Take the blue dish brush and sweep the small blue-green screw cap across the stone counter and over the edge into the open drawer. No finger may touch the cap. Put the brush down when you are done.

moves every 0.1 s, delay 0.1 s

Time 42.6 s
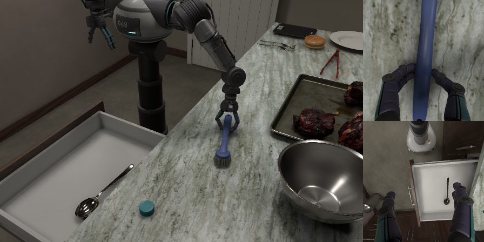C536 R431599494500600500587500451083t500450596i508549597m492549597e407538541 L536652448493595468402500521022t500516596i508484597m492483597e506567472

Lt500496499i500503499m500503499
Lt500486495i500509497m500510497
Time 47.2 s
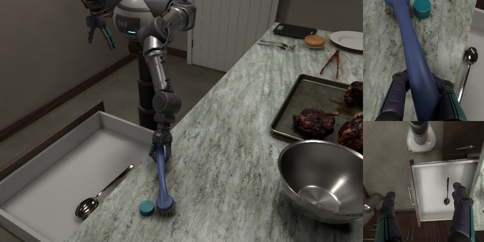C536 R431599494500600500587500451083t500450596i508549597m492549597e407537541 L480650404487583446403500524000t500499592i508497595m492498595e478583473

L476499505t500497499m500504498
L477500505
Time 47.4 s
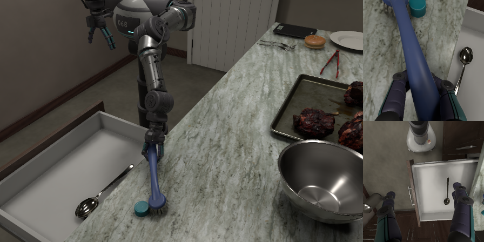C536 R431599494500600500587500451083t500450596i508549597m492549597e407537541 L475649405487583446403500524000t500499592i508497595m492498595e475583474

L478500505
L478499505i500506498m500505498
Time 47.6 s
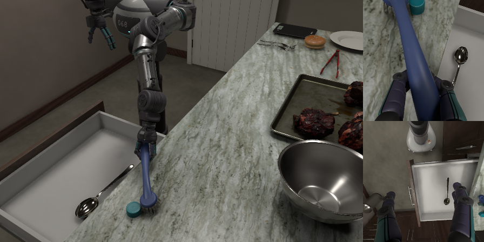C536 R431599494500600500587500451083t500450596i508549597m492549597e407537541 L470650406487583446403500524000t500498593i508497595m492498595e472583476

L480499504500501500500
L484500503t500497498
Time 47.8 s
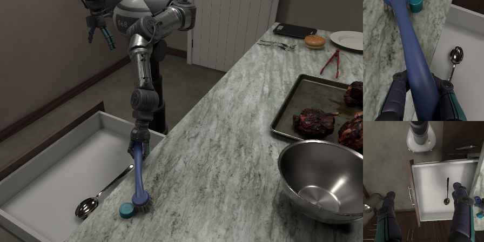C536 R431599494500600500587500451083t500450596i508549597m492549597e407537541 L465649407486583446403500525000t500498593i508498595m492498595e469584477

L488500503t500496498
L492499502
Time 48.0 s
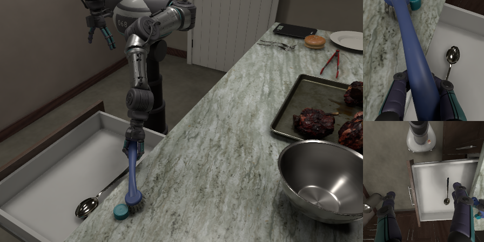C536 R431599494500600500587500451083t500450596i508549597m492549597e407537541 L462650408486583446403500525000t500498593i508498596m492498595e468584478

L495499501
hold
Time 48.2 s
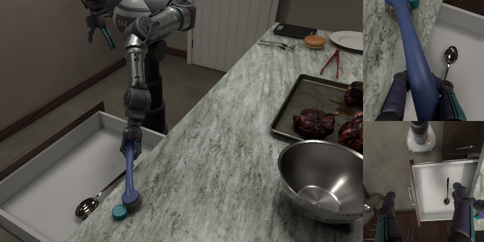C536 R431599494500600500587500451083t500450596i508549597m492549597e407537541 L461649408486583446403500525000t500498593i508498596m492498595e467584478

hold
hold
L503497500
